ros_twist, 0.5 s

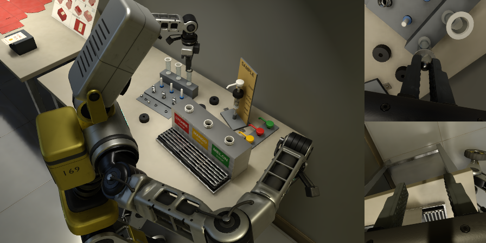R 449 -340 244, 0 0 -100, -96 -29 0, 50. L 508 411 170, 0 1 -100, 56 83 1, 13. Base. Camera -2 -694 1062, 28 64 -72, 92 -40 0

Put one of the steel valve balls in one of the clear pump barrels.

right_twist: {linear: {x: 0.000, y: 0.000, z: 0.000}, angular: {x: 0.00, y: 0.00, z: 0.00}}
right_gripper: {position: 0.050}
left_twist: {linear: {x: 0.005, y: -0.002, z: -0.018}, angular: {x: -0.02, y: -0.01, z: 0.01}}
left_gripper: {position: 0.010}
cmd_vel: {linear: {x: 0.000, y: 0.000}, angular: {z: 0.000}}
